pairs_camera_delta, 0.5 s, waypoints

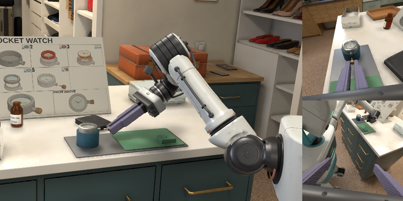R 649 -48 1176, -79 56 24, 12 -25 96, 128. L -119 86 1374, -79 59 -17, -39 -29 87, 11. Base. Camera 527, 7 -96 -28

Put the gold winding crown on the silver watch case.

R: position x=+1 y=+0 z=+0 | L: position x=-5 y=+1 z=-3 rotation rx=+0.0 ry=+0.0 rz=-0.1 grip=-11 | base forward=+0 left=+0 turn_left=+0.0
